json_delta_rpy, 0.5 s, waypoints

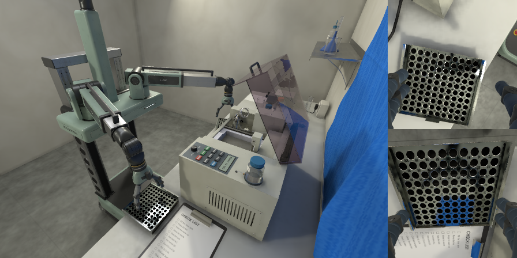R 555 -297 89, 21 0 -98, -1 100 0, 121, tips 0 -70 146, 12 68 147, -12 68 146. L 562 508 126, 8 -15 -98, -90 -44 -1, 121, tips 0 70 146, 12 -68 147, -12 -68 147. Camera 996 -640 760, -45 72 -53, 85 53 1

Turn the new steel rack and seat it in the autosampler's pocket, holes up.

{"right": {"position": {"x": 0.0, "y": -0.1, "z": -0.1}, "thumb": {"thumb_x": 0.0, "thumb_y": 0.7, "thumb_z": -0.1}, "index": {"index_x": 0.0, "index_y": 0.3, "index_z": 0.5}, "middle": {"middle_x": 0.0, "middle_y": 0.4, "middle_z": -0.1}}, "left": {"position": {"x": 13.9, "y": 53.3, "z": -38.1}, "rotation": {"roll": -0.1, "pitch": 0.3, "yaw": -8.9}, "thumb": {"thumb_x": 0.0, "thumb_y": -0.1, "thumb_z": 0.1}, "index": {"index_x": 0.0, "index_y": -0.6, "index_z": 0.2}, "middle": {"middle_x": 0.0, "middle_y": -0.4, "middle_z": -0.1}}}
